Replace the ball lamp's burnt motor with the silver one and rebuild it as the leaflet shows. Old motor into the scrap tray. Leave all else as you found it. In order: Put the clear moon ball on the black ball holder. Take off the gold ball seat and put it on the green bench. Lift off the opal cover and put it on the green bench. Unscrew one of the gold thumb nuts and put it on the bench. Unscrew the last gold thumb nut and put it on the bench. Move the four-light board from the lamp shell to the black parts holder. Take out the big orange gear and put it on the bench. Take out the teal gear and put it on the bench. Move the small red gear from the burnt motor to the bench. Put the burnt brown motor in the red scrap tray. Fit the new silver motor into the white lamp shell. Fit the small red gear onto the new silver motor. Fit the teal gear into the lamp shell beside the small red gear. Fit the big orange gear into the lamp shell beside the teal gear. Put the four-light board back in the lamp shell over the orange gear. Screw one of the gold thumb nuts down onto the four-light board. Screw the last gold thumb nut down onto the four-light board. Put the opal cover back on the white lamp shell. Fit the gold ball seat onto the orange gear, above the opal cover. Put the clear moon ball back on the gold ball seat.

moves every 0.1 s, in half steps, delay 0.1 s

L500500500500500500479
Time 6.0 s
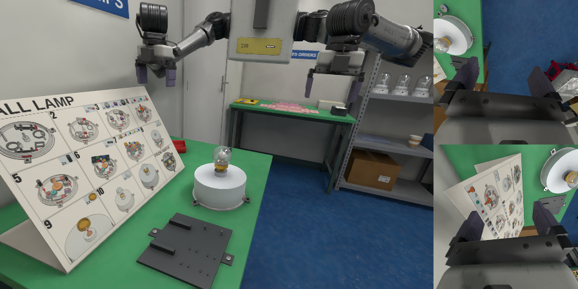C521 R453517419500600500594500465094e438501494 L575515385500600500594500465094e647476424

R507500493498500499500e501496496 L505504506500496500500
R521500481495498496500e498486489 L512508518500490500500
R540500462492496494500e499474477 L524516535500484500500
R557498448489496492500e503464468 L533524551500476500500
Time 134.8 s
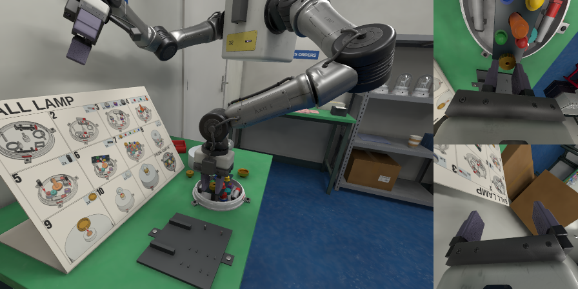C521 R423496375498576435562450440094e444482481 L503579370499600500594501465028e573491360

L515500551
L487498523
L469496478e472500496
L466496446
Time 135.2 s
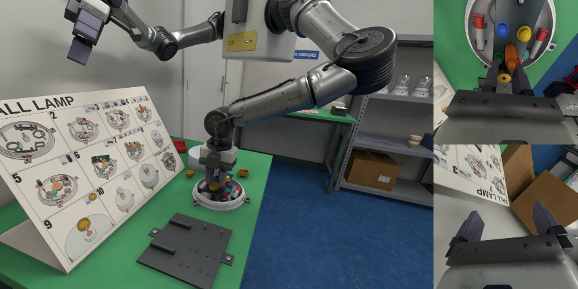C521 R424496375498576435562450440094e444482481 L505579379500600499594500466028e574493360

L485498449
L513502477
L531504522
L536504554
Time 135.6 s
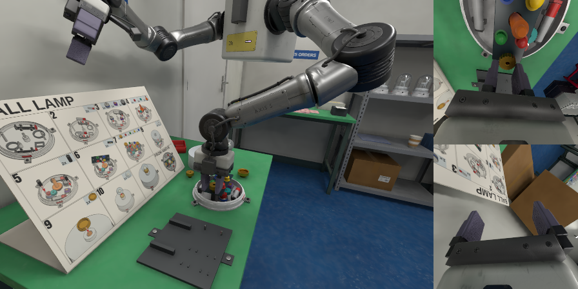C521 R423496375498576435562450440094e444482481 L503579370499600500594501465028e573491359

L515500549
L487498523
L469496478
L466498446
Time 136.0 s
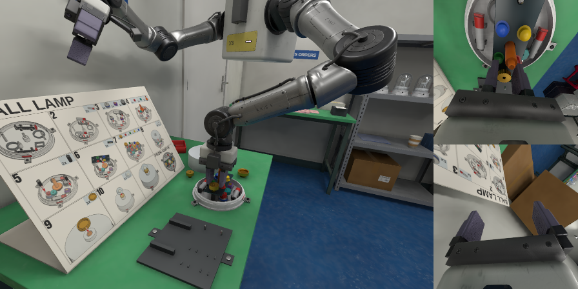C521 R424496375498576435562450440094e444482481 L505579379500600499594500466028e573492360

L485500449
L513502477
L531504522
L536504554
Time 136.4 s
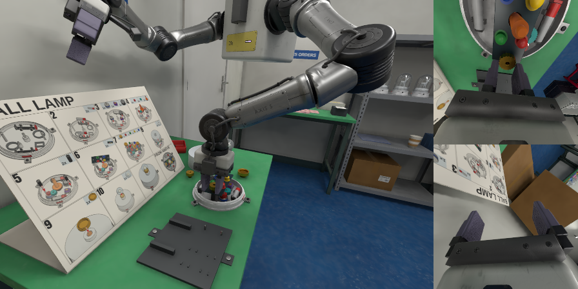C521 R423496375498576435562450440094e444482481 L503579370499600500594501465028e573491360

L515500549
L487498523
L469496480e472500498
L466496446
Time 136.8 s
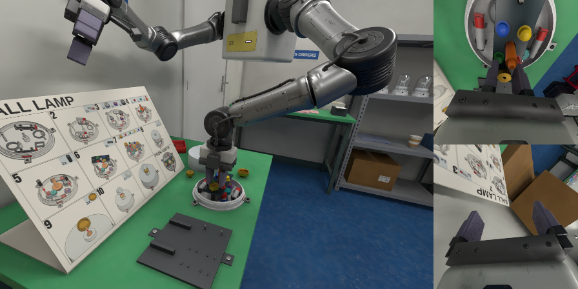C521 R424496375498576435562450440094e444482481 L505579378500600499594500466028e574493360

L485498449
L513502477
L531504522
L534504554
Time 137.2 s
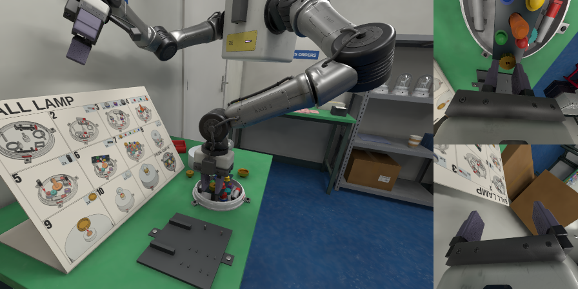C521 R424496375498576435563450440094e444482481 L503579370500600500594500465028e573491359

L515502551
L490498527
L480498493
L482498471500500500491
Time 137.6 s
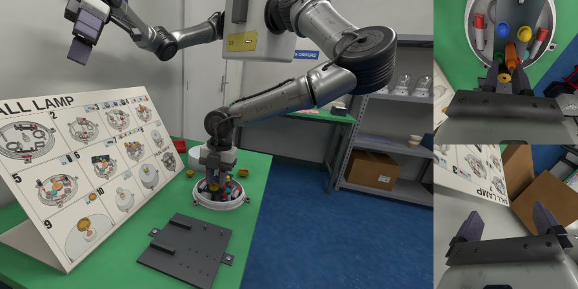C521 R424496375498576435562450440094e444482481 L505579379500600499594500466028e573493360

L488498473
L497498486
L498498494
hold
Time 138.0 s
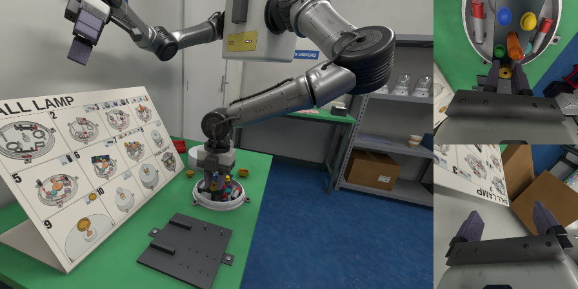C521 R424496375498576435562450440094e444482481 L504579375501600500594499466025e573492360

L498498494500500502494
hold
hold
hold
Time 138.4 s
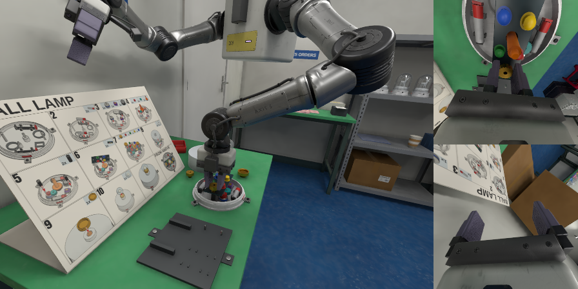C521 R424496375498576435562450440094e444482481 L504579375501600500594499465025e573492360

L498498494498546502500
L498498494498592502500e492484493
L498498494498610502500
L496498496500608500500
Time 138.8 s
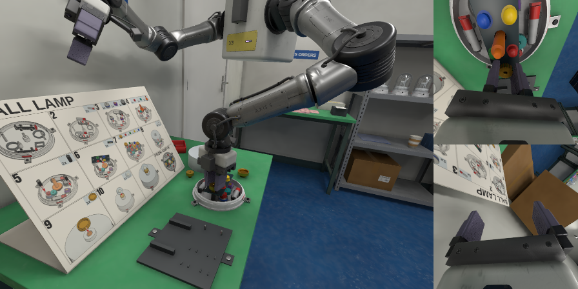C521 R424496375498576435562450440094e444482481 L505579375500600500572500430025e572491359

L498500500500464500500
hold
hold
hold
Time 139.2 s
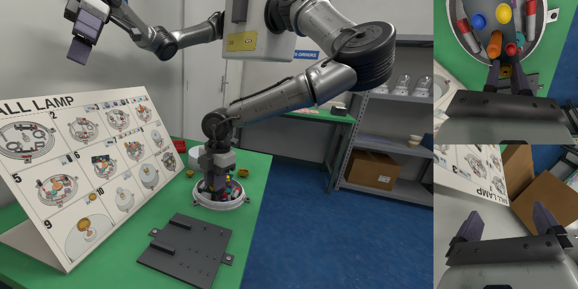C521 R424496375498576435562450440094e444482481 L504579375500600500575500434025e572491359

hold
L500500502500500500510
L500500502502500502508
hold
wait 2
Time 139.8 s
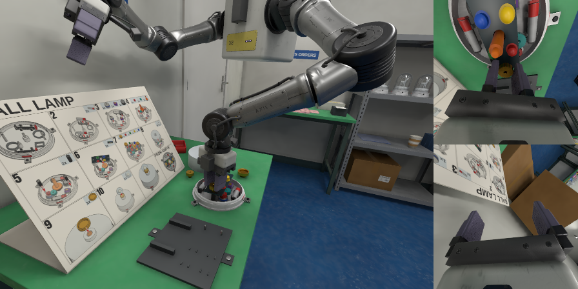C521 R424496375498576435562450440094e444482481 L504579375500600500575501434032e573491359

hold
hold
hold
L500486500
L500468500
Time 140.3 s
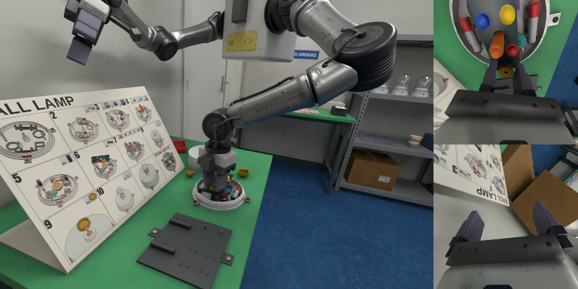C521 R424496375498576435562450440094e444482481 L504579375500600501575501434032e573491359

L500452498
L496444504500498500506
L486444525500492500500
L471456548500486500500e476500498
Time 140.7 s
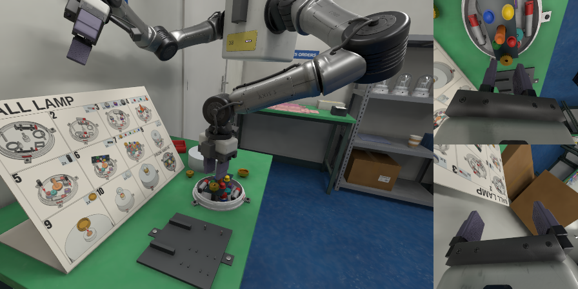C521 R424496375498576435562450440094e444482481 L504569376499600500576501435033e575487358

L460494565500482500500e454524507
L456534571500480500500
L457552575500480498500
L459554575500480500500
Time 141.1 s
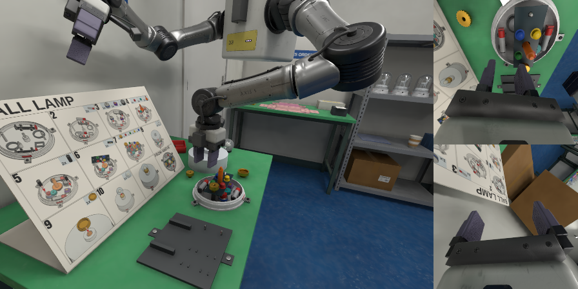C521 R424496375498576435562450440094e444482481 L495570389499600500584500446038e567491359

L458552571500480500500
L458552569500480500500
L464544560500482500500
L471536550500486500500e462534531
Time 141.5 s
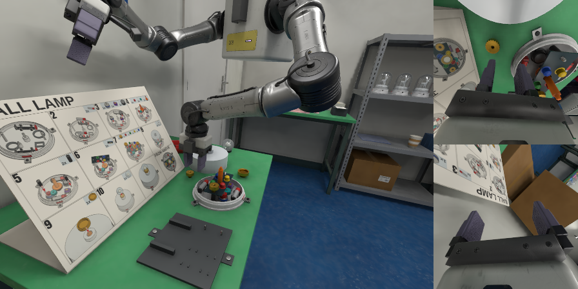C521 R424496375498576435562450440094e444482481 L486581404500600500591500459038e555504367

L482522531500490502500
L489512517
L496506506500498500500
hold
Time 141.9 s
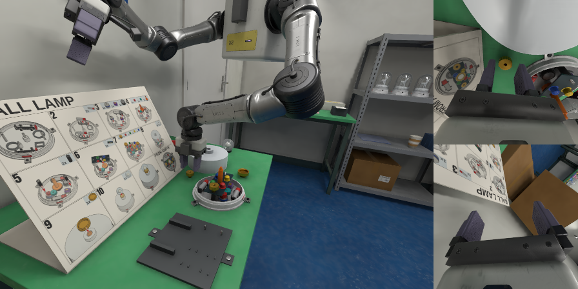C521 R424496375498576435562450440094e444482481 L483585411499600500594501465038e550510372

hold
hold
L500514500
L500528500
L500526500
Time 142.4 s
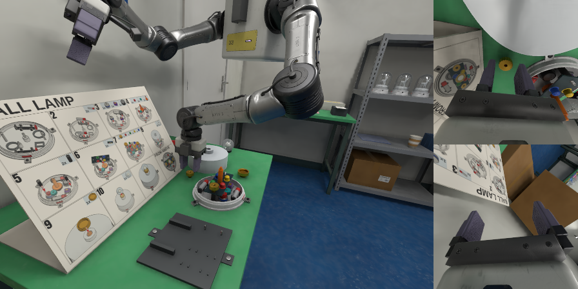C521 R424496375498576435562450440094e444482481 L483586411500600500594500465038e549511373

L500514500500500500483
hold
L500502500
hold
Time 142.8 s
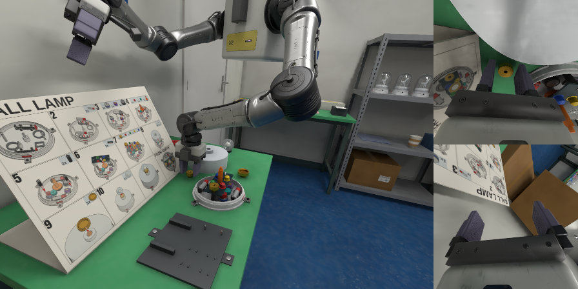C521 R424496375498576435562450440094e444482481 L483590411500600500594500465038e549512374

hold
hold
hold
hold
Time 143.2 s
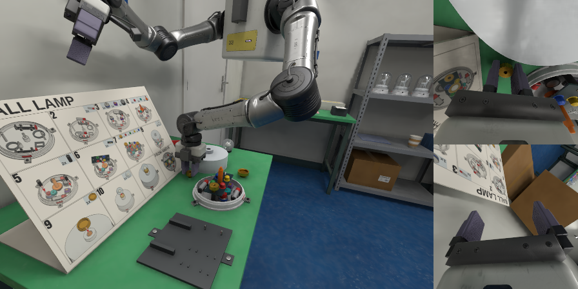C521 R424496375498576435562450440094e444482481 L483590411500600500594500465025e549512374

hold
L500484500
L502468498
L518450493
L537442488
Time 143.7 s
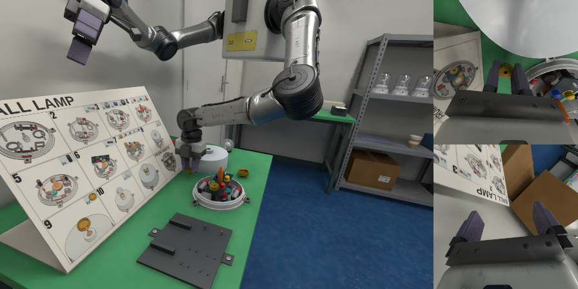C521 R424496375498576435562450440094e444482481 L483586410500600500594500466025e550511373

L567444478
L586452470e575450457
L598456468e586442460
L594460468e584442469
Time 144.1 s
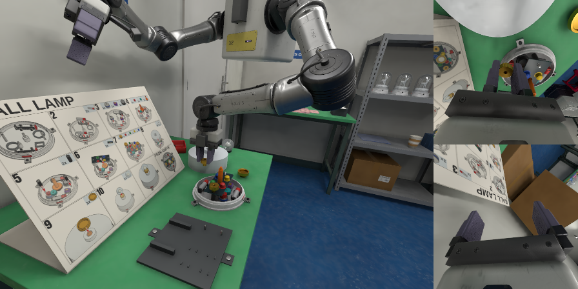C521 R424496375498576435562450440094e444482481 L498574405499600500594501465025e562503366

L579490475
L557520482
L530528492
L508524497
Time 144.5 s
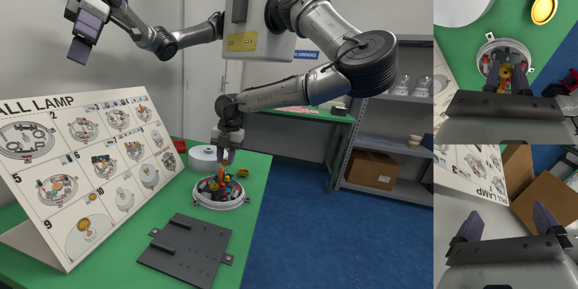C521 R424496375498576435562450440094e444482481 L514573400500600500594500465025e577494361

L498516498
L498510500
hold
hold
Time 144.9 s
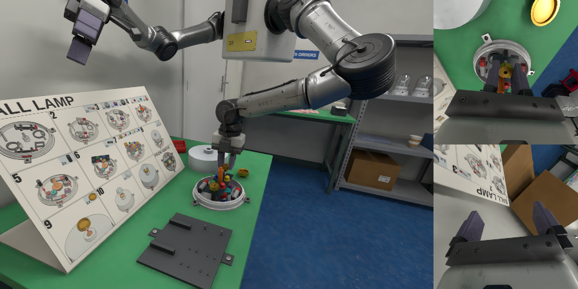C521 R424496375498576435562450440094e444482481 L514576400500600500594500465025e577495362

hold
L500502500
L500506500
L500508500
L500508500
L500508500
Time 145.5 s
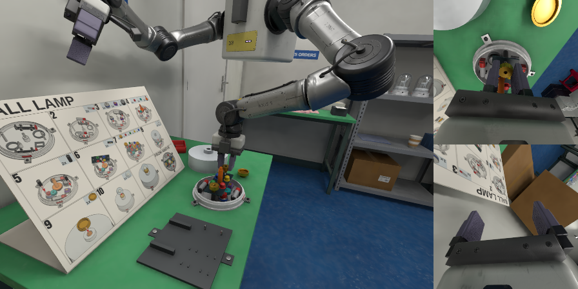C521 R424496375498576435562450440094e444482481 L514577400500600500594500466025e577496362

L500510500
L500506500502500498510
L500500500500500498503
L500500500500500500500
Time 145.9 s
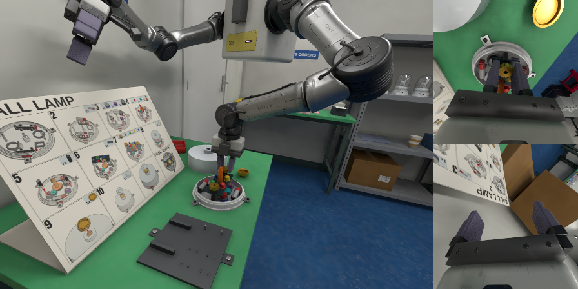C521 R424496375498576435562450440094e444482481 L514579400500600500594500465025e577496363

hold
hold
hold
hold
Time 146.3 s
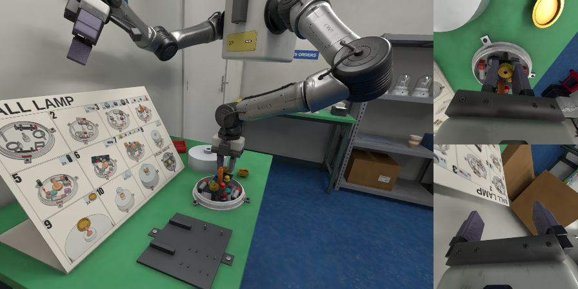C521 R424496375498576435562450440094e444482481 L514579400500600500594500466028e577497363

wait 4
L485498485
L476498473
L492500472
L515502487
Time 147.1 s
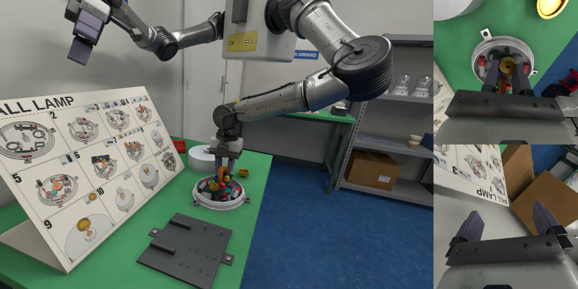C521 R424496375498576435562450440094e444482481 L512579397501600500594499465028e576496362

L531504522
L536504554
L517500553
L490498525
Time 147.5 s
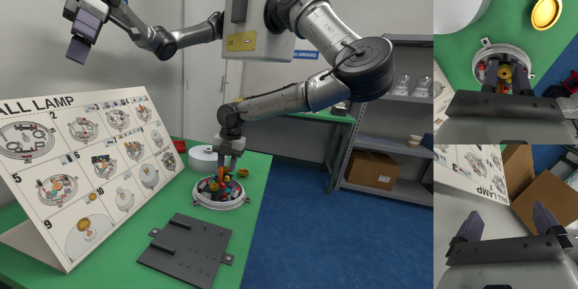C521 R423496375498576435562450440094e444482482 L515579403499600501594501465028e578496363

L471496478
L466498446
L485500449
L512502475
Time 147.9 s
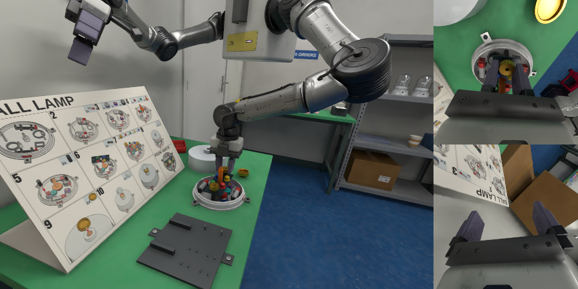C521 R424496375498576435562450440094e444482481 L512579397501600500594499466028e576497363

L531504522
L536504554e506508506
L517500553
L489498523
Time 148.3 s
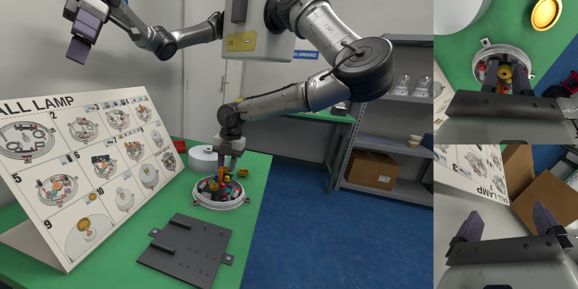C521 R423496375498576435562450440094e444482482 L515579403499600501594501465028e578497363

L471496478
L466498446
L485500449
L512502475
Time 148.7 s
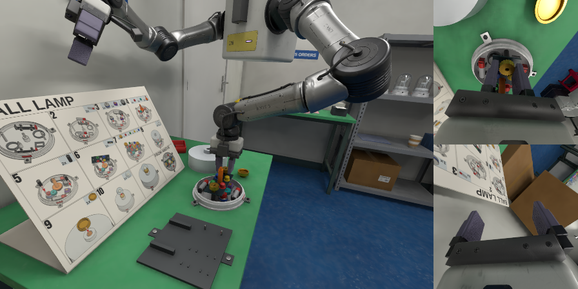C521 R424496375498576435562450440094e444482481 L512579397501600500594499466028e576497363

L531504522
L536502556
L517500551
L489498523
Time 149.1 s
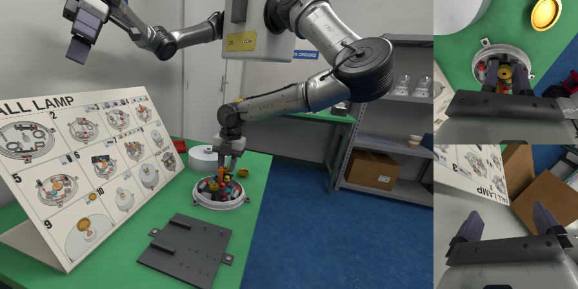C521 R423496375498576435562450440094e444482482 L515579403499600501594501465028e578497363

L469496478
L466498446
L485500449e503478488
L512502475
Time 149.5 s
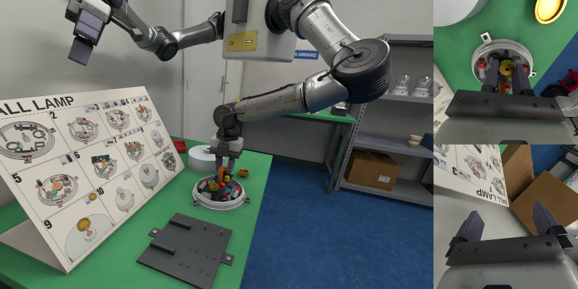C521 R424496375498576435562450440094e444482481 L512579397501600500594499466028e576497363

L531504520
L536502554
L517500553
L490498525
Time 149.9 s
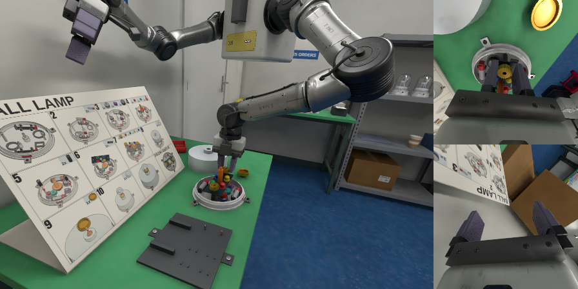C521 R423496375498576435562450440094e444482482 L515579403499600501594501465028e578497363

L471496478
L466496446
L485500449
L512502475
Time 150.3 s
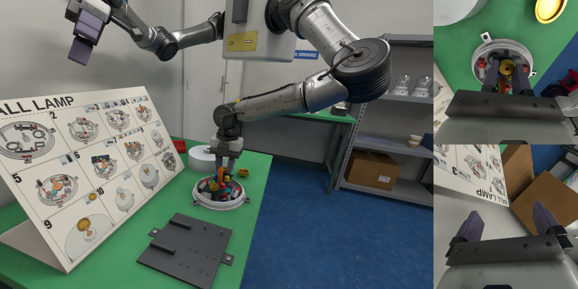C521 R424496375498576435562450440094e444482481 L513579399502600500594499466028e576497363

L531504522
L536502556
L517500551e488516507
L489498523
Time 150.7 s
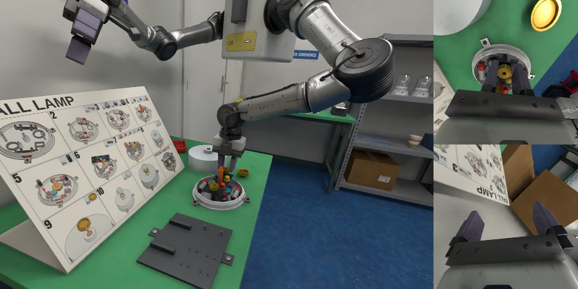C521 R423496375498576435562450440094e444482482 L515579403499600501594501465028e578497363

L469496478
L466498446
L485500447
L512502475
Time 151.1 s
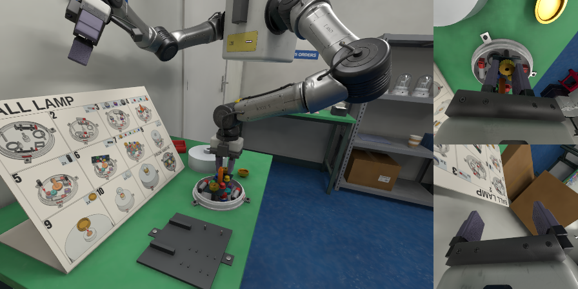C521 R424496375498576435562450440094e444482481 L512579397501600500594499466028e576497363

L531504522
L536502556
L517500553
L492498527
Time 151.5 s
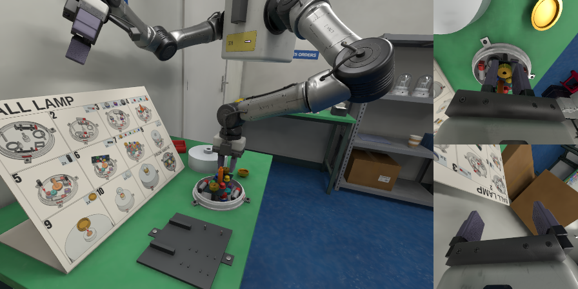C521 R423496375498576435562450440094e444482482 L515579403499600500594501466028e578497363

L482498495
L482498473500500500491
L488500475
L497500484
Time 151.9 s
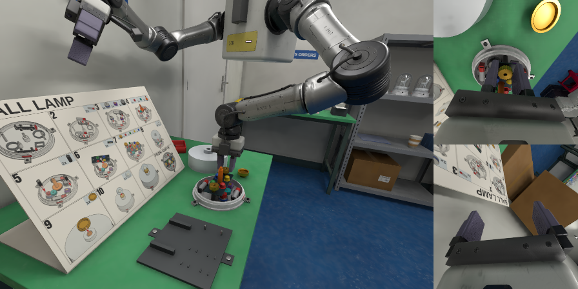C521 R424496375498576435562450440094e444482481 L514579401501600500594499466028e576498364

hold
hold
L497500492498500502494
hold
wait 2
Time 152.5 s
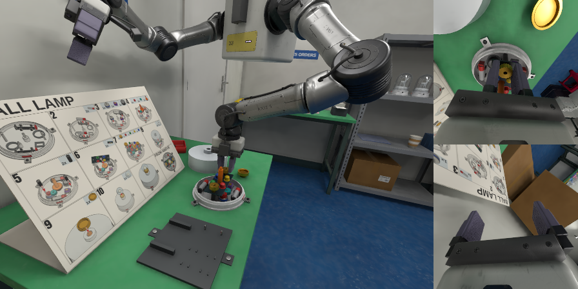C521 R424496375498576435562450440094e444482481 L514579401501600501594499466025e577498363

L497500492500546502500e490486493
L497500492500592502500e483480487
L498498496498612500500e481482487
L498498496498614500500
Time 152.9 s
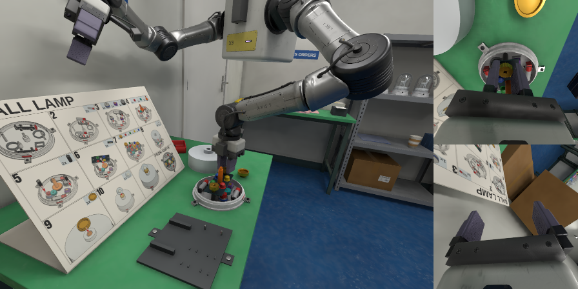C521 R424496375498576435562450440094e444482481 L514579400500600501572500430025e575495362

L498500498500616500500
L500500500500496500500
hold
hold
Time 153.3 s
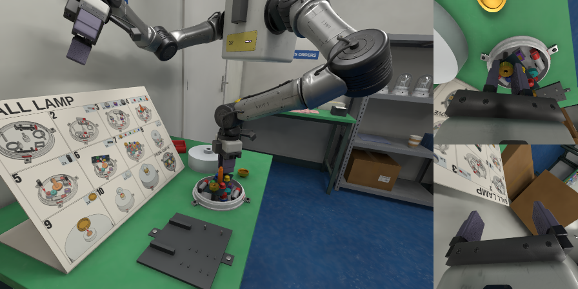C521 R424496375498576435562450440094e444482481 L514579400501600500546500411025e573494361

hold
hold
L500500500500498500510
L500500500500498500508
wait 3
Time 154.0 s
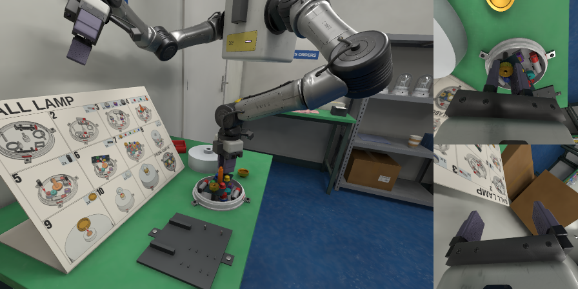C521 R424496375498576435562450440094e444482481 L514579400501600500548500412026e574494361

hold
hold
hold
L500488500
L500472504500498502523
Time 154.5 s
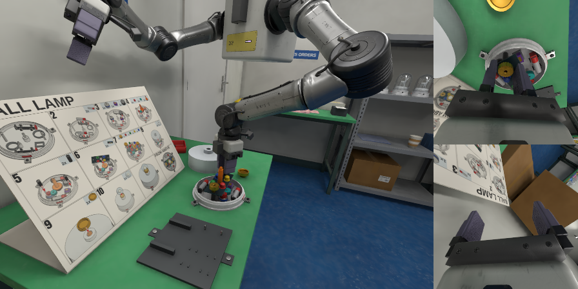C521 R424496375498576435562450440094e444482481 L514579400501600500549500413033e574494361

L493458518500486502500
L484456539500472500500e482502499
L474476562500466500500
L469498576500462500500
